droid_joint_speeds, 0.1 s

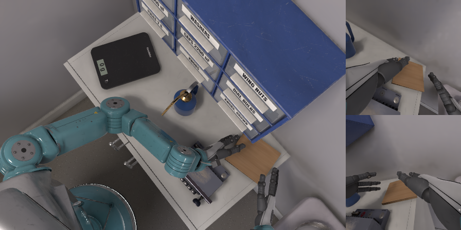R joints 74 31 -54 70 -76 46 -158, 671 -68 46, -24 84 -48, 97 22 -8, 48, tips 69 88 86, 34 145 94, 6 157 98. L joints 72 15 -53 102 23 -89 139, 652 2 82, 44 -72 -54, -56 -69 46, 48, tips 68 -88 86, 34 -144 96, 6 -157 98. Torso joints 140. Camera 442 -3 1084, 10 22 -97, 92 -40 0

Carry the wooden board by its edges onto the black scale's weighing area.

[-0.08, -0.06, 0.04, -0.13, 0.02, -0.04, -0.25, 0.49, 0.000, 0.000, 0.000, 0.000, 0.000, 0.000, 0.000, 0.000, 0.000, -0.05, -0.12, -0.07, -0.15, -0.16, 0.04, 0.08, 0.50, 0.000, 0.000, 0.000, 0.000, 0.000, 0.000, 0.000, 0.000, 0.000, 0.000]
